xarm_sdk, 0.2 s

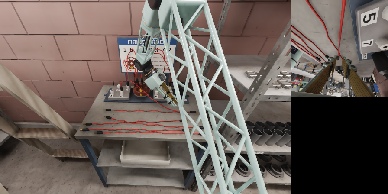R 668 -134 74, -43 -55 -72, 76 -65 4, 26. Base. Head -12 37. Camera 65 192 612, 78 -17 -60, -21 -98 0
arm.set_servo_cartesian([668.1, -133.8, 73.5, 177.0, 44.1, 47.6])
arm.set_gripper_position(123)
base.move(0.0, 0.0, 0.0)
head.move(-12.1, 36.8)

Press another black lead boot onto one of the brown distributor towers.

arm.set_servo_cartesian([666.1, -143.5, 67.8, 179.6, 47.5, 52.2])
base.move(0.0, -0.1, 0.0)
head.move(-12.2, 36.8)
